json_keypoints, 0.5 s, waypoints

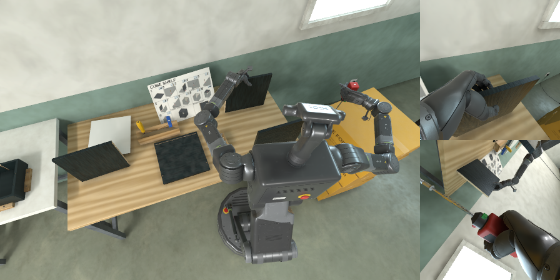R 513 -514 1089, 100 0 -1, 0 100 -3, 0, tips 15 34 121, 21 53 123, 5 41 116, -11 49 120, -28 100 104. L 679 5 1027, 6 -64 -77, -100 -9 0, 40, tips 15 -19 124, 21 -74 125, 4 -74 125, -12 -74 122, -28 -76 109. Base. Camera -324 322 2033, 51 -3 -86, -9 -100 -2
{"right": {"points": [392.7, -513.5, 1090.2, 512.7, -524.0, 1089.4, 512.8, -504.0, 1088.8], "thumb": [15.1, 33.6, 120.9], "index": [20.7, 53.2, 123.4], "middle": [5.0, 41.0, 116.3], "ring": [-11.5, 48.6, 119.6], "little": [-27.9, 100.3, 104.4]}, "left": {"points": [672.4, 81.5, 1118.8, 649.3, 2.2, 1026.8, 708.7, 7.4, 1026.7], "thumb": [15.1, -19.5, 124.2], "index": [21.3, -74.4, 125.1], "middle": [3.9, -74.0, 125.2], "ring": [-12.4, -74.4, 121.9], "little": [-28.0, -75.8, 108.9]}, "base": [0.0, 0.0, 0.000]}

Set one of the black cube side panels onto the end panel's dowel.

{"right": {"points": [392.7, -513.5, 1091.1, 512.6, -523.8, 1090.0, 512.7, -503.8, 1089.4], "thumb": [17.4, 65.4, 107.0], "index": [19.3, 29.8, 111.9], "middle": [5.0, 37.2, 113.6], "ring": [-11.0, 45.2, 118.3]}, "left": {"points": [672.3, 81.6, 1119.0, 657.3, 3.0, 1027.0, 700.5, 6.7, 1027.0], "thumb": [15.1, -27.6, 124.2], "index": [21.3, -66.2, 125.1], "middle": [3.9, -63.8, 125.2], "ring": [-12.4, -62.4, 121.9], "little": [-27.1, -64.8, 108.9]}, "base": [-0.1, 0.0, 0.000]}
